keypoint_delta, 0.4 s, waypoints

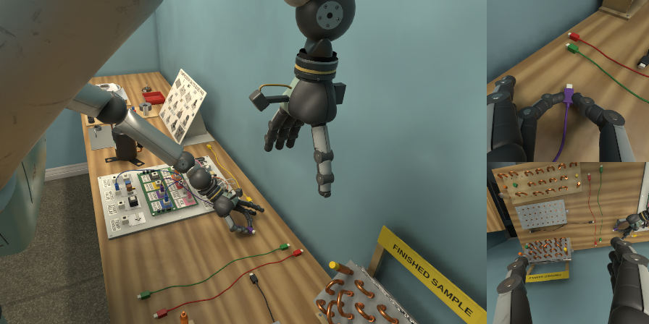R 110 286 468, 0 100 0, -38 0 93, 126, tips 0 -75 145, 23 74 147, 0 74 147, -23 74 147. L 51 780 830, 71 63 -30, -44 6 -90, 8, tips 0 15 143, 23 -85 142, 0 -11 144, -23 -90 139. Base. Camera 807, 3 53 85, 100 -5 0

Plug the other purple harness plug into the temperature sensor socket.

R499500500 L465434520478499472478501452t500473486i500509504m500538475r500504503 B500500500
